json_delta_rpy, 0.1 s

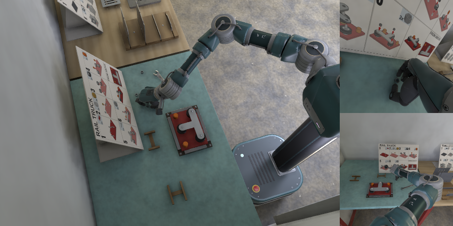R 651 -326 -5, 1 0 -100, 83 -55 0, 12, tips 17 27 106, 17 66 107, 6 44 74, -10 40 66, -22 39 60. Base. Camera 730 291 1245, -12 -40 -91, -96 29 0

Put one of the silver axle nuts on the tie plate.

{"arm": {"grip": 0.14, "index": {"index_x": -0.3, "index_y": 1.8, "index_z": 0.7}}}
